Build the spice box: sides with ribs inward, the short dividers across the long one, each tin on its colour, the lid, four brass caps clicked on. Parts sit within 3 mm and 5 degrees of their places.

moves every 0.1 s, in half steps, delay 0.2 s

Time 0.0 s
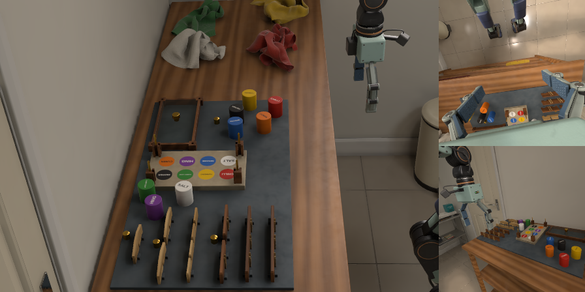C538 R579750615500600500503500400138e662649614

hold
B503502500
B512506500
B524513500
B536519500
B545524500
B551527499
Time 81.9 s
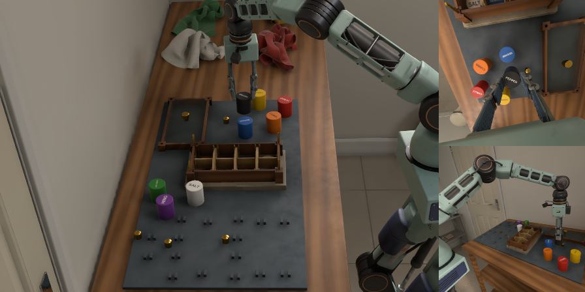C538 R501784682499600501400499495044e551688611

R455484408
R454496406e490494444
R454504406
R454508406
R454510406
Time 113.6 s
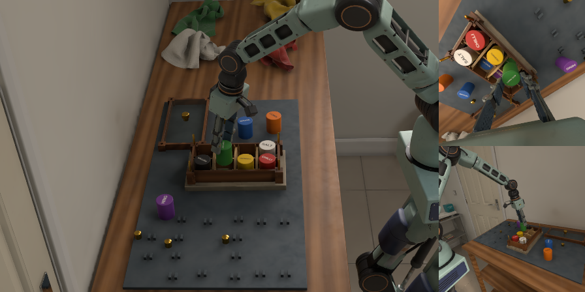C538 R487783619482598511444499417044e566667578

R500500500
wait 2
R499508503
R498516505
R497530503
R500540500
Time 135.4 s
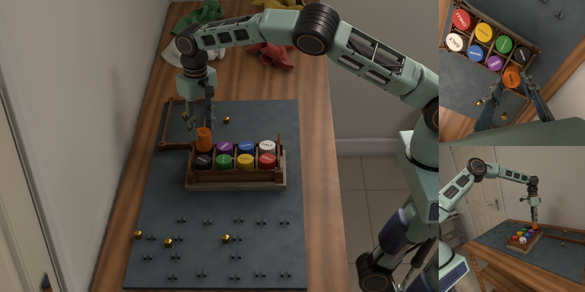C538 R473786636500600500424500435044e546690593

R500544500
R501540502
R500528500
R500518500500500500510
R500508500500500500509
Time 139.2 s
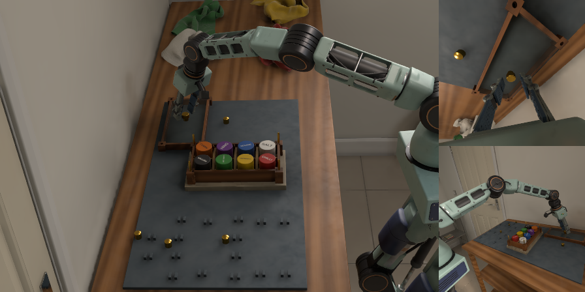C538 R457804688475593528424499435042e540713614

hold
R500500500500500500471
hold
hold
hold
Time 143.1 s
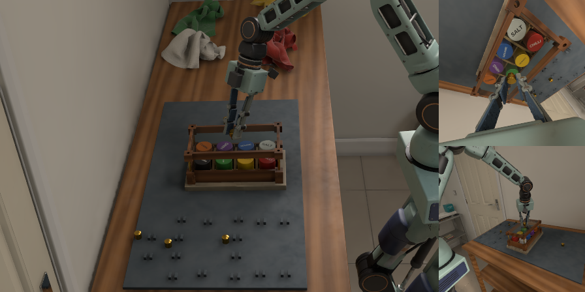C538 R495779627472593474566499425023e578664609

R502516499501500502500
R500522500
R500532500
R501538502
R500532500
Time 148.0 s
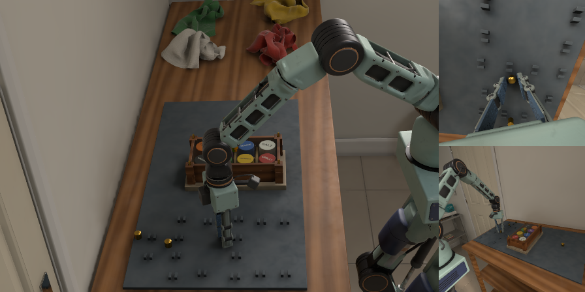C538 R486811558500600500531500405023e553683562

hold
hold
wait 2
R501486502
R505470507
R519450525
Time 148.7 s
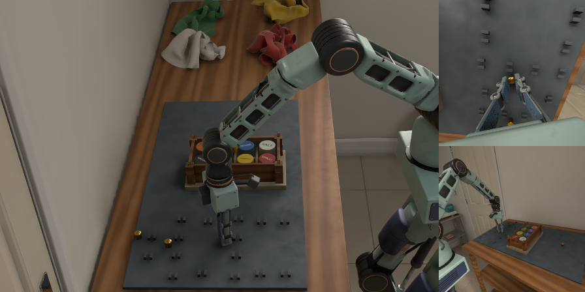C538 R486811558500600500531500405017e554683562

R536438546
R552440567
R559452579
R564462586
R564468586
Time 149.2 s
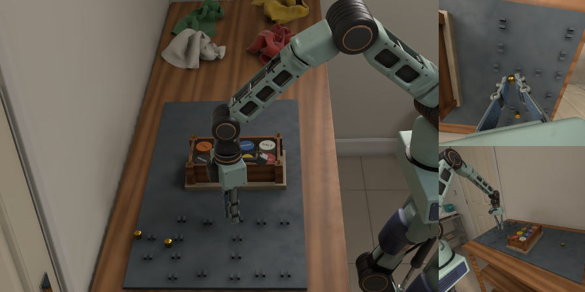C538 R495797569499600500531500405017e565669570

R564472586
R567472589
R567472587
R563472584
R555478575
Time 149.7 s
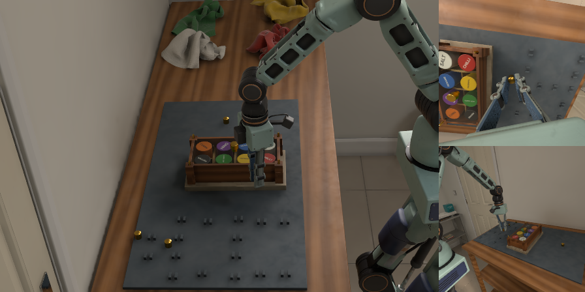C538 R511790590499600500531500405017e576661579

R544486560
R528496536
R512504519
R503506507
hold
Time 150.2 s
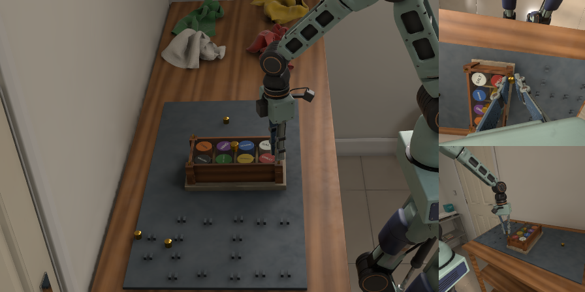C538 R524785608499600500531500405017e586656586

R500500500
hold
hold
R498506501
R497512503498500501500
R497514503
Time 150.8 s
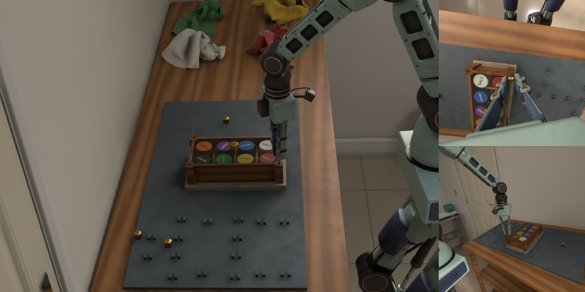C538 R524786609499600500531501405017e585656586

R501514502
R502516499
R500516500500500500510e486506493
R500510500500500500509
hold
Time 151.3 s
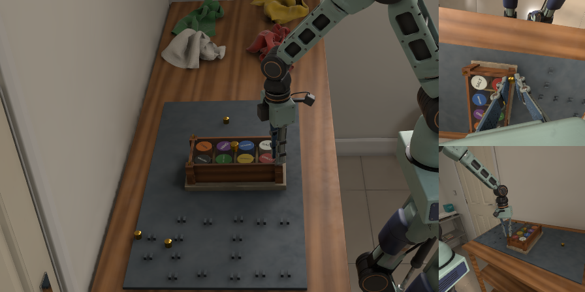C538 R524790610499600500531500405017e583657586

R500500500
hold
hold
hold
R500482500
R500466500500500500474
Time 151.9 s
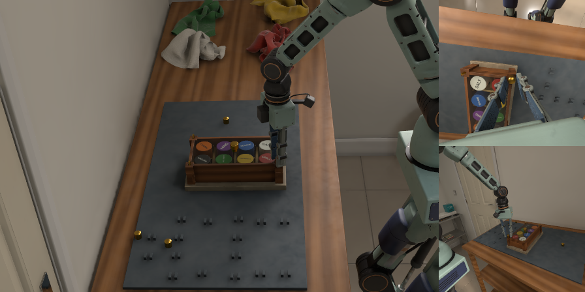C538 R524791610499600500531500405026e582658585

R500472500
hold
R500500500
hold
hold
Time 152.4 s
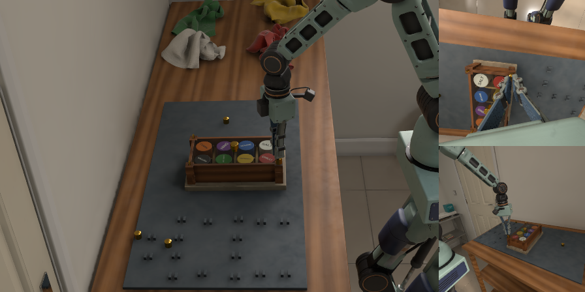C538 R524786610499600500531500405000e585656585

R500502500
R500508500
R500514500
R500516500
R500518500
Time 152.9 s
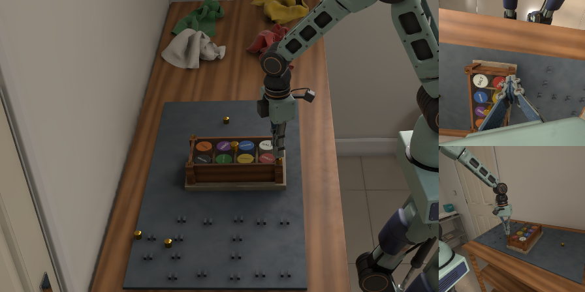C538 R524787609499600500531500405000e584656585

R500524500
R500530500
R500530500
hold
hold
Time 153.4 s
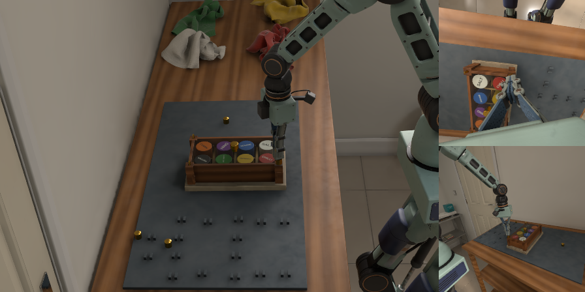C538 R524788610498600500531500405000e583657585

R500532500
R500534500
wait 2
R500522500
R499508498
R493486494
R481464486500500500523
R457466470
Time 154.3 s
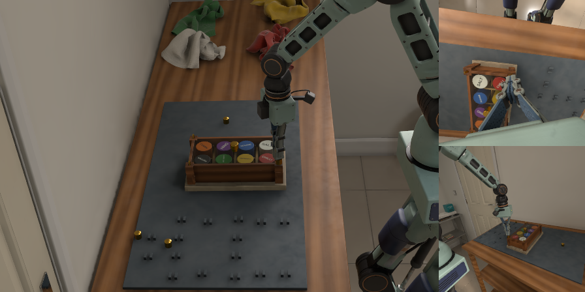C538 R524787609499600500531500405000e584657585

R433488454499500503500
R419510445
R413520441499500503500
R413524441500500504500
R414526438498500505500
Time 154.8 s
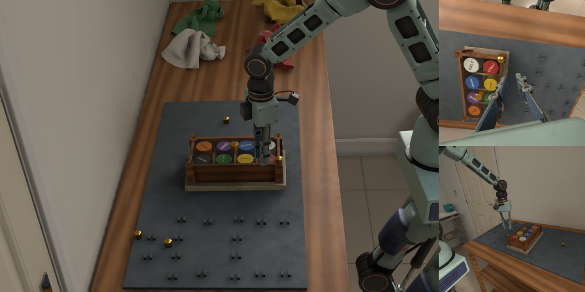C538 R508784599498600499531500405029e576661581

R414526440498500505500
R414526440498500505500
R414526440498500505500
R413526441499500507500
R412528439
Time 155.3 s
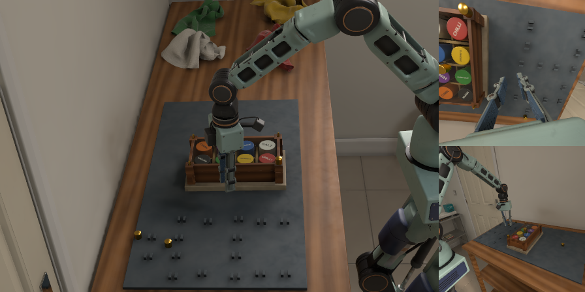C538 R485791582495600498531500405029e560673574

R413526441500500504500
R413526441498500505500
R415526442499500507500
R424524447
R437522457500500504500
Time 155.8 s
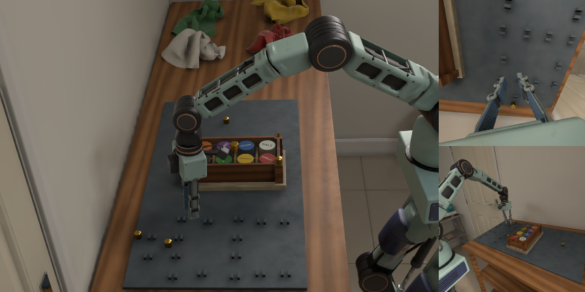C538 R464797568493600497531500405029e548688569

R459520474
R477516486
R491510495
R496504500
hold
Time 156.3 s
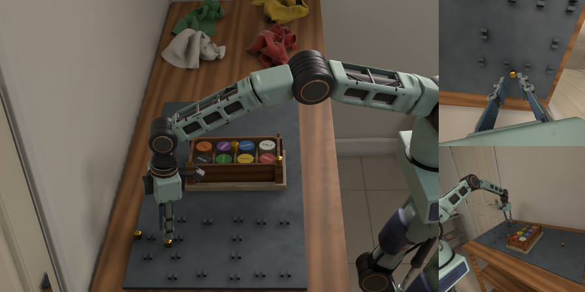C538 R450803558490600497530500405029e540704565

hold
hold
hold
hold
R503514497498498501500
R506526493
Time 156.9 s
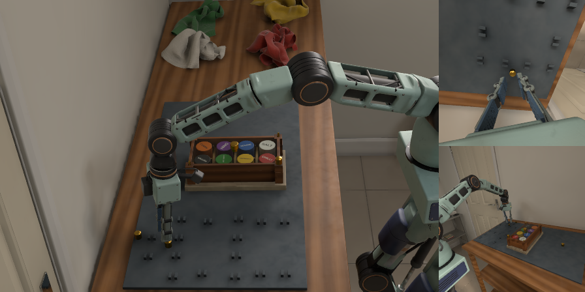C538 R449803558490599497531500405029e540704566

R505532496
R501530497
R500520500
R498508501
R500502500
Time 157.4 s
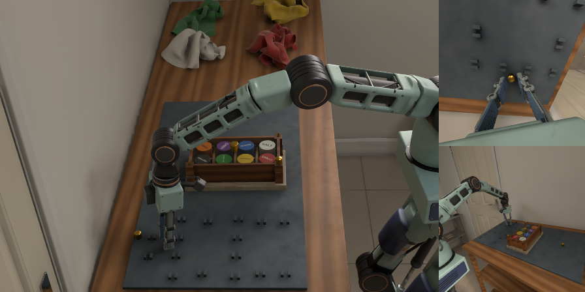C538 R450810557490599496531500405029e539706565

hold
R500500500500500500480
hold
hold
hold
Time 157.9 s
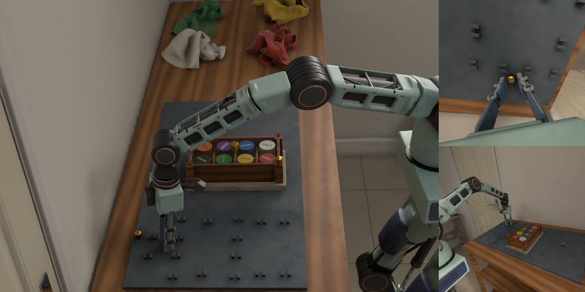C538 R450811557489599496531500405025e539707565

hold
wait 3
R501488502
R503472507e507482497
R507452527500502500500
R513438547498504501500
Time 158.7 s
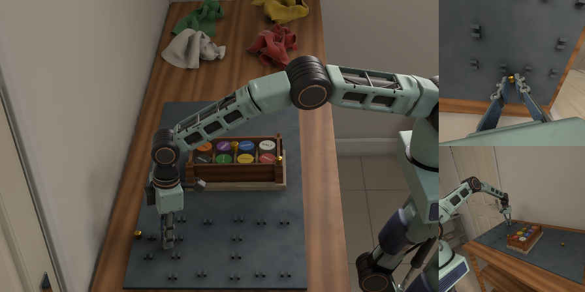C538 R450809557489599496531500405017e539705565

R517440573500504500500
R522448588499506498500
R525460596499506498500
R525466600500506500500
R526470600502506499500
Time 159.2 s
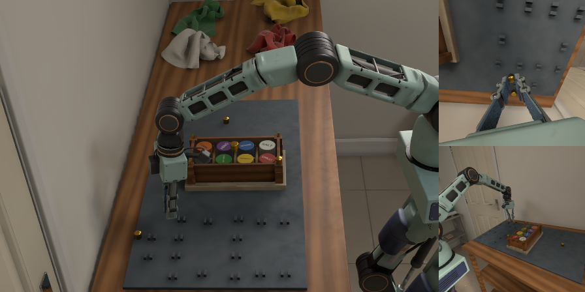C538 R454795574489599496527499404017e545691574

R526470598501508497500
R525470600501508497500
R524472594500506500500
R520480580500506500500
R516488558
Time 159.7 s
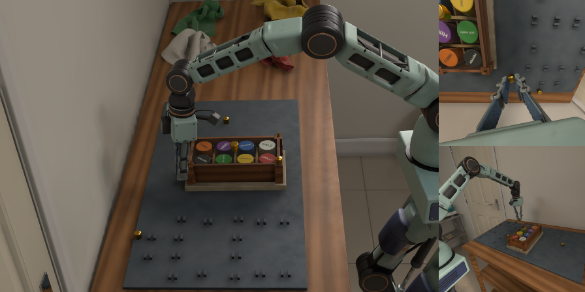C538 R461786602489599497521499402017e549684586

R508498534502502499500
R502504516
hold
hold
R500500500
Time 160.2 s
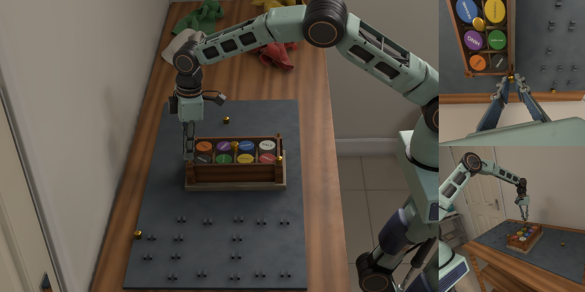C538 R464785613489599497519499402017e550683590

hold
hold
R498506501
R494512502
R494516502
R498516501
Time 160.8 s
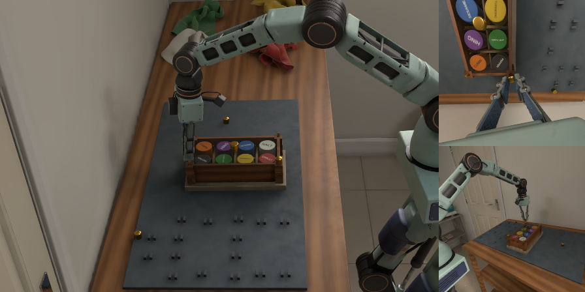C538 R463786613489599497519499402017e549684590

R502518499
R501520502500502500510
R500512500500502500509
R500502500500500500500
hold
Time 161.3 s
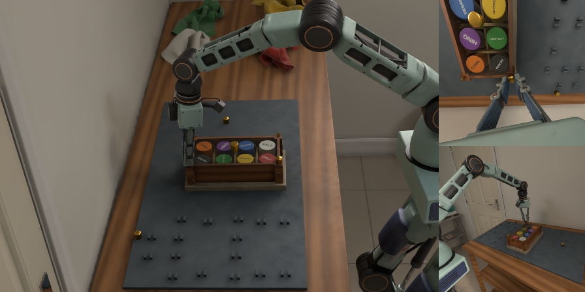C538 R463791613489599497518499402025e548686591

hold
hold
R500484500502500488500
R500470500504500479474
R500476500504500483500
hold
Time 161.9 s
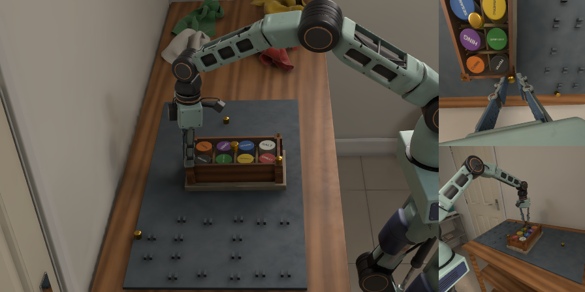C538 R463788613494600498518499402026e546689590

hold
hold
hold
hold
R500506500
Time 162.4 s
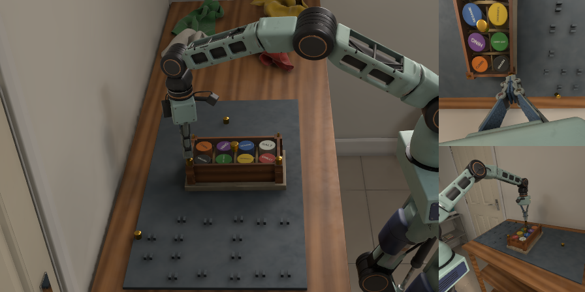C538 R463786613500600499518499402000e545690590

R500514500
R500518500
R500520500
R500526500e492512492
R500530500
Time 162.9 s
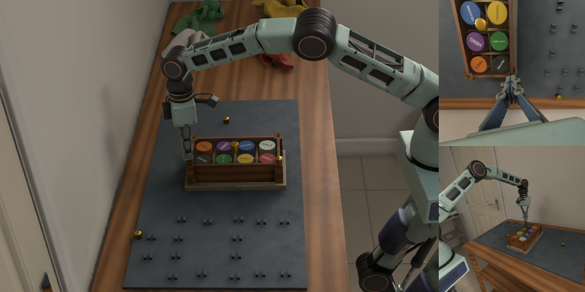C538 R463788613499600499518500402000e545691590

R500532500
hold
hold
R500538500
R500544500
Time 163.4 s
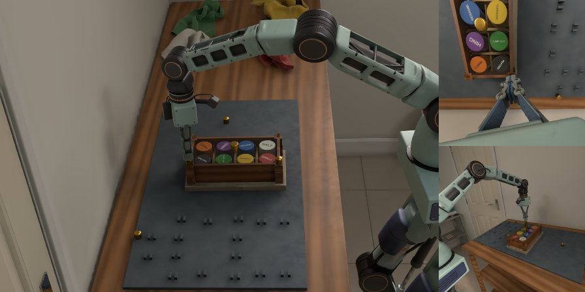C538 R463788613499600499518500402000e544691589

R500550500
R500556500
R500558500
hold
R492508501499500498500
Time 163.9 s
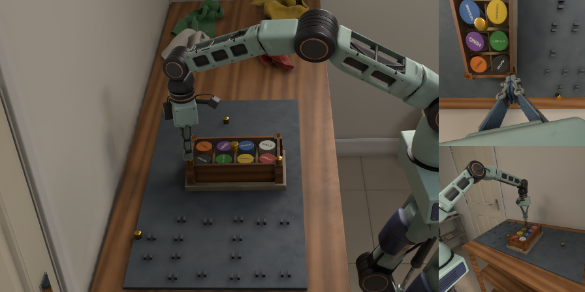C538 R464788613498600500518500402000e544692589

hold
hold
hold
hold
R500496500
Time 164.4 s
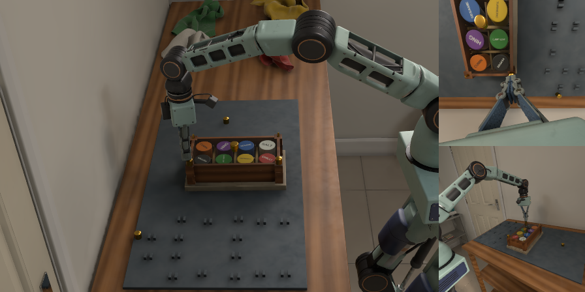C538 R462788613498600499519500402000e544692590

R498486494500500500527
R484478476500500504500
R468482455499500509500
R453502435498500512500
R447522425499500513500
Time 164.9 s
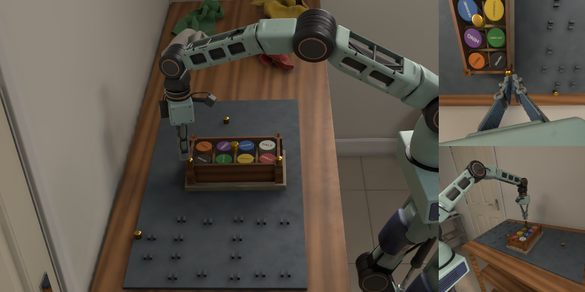C538 R459784609495600499518500402018e545691588

R445534421499500513500
R444538417497500514500
R443540420497500514500
R443538420497500514500
R443538420498500516500
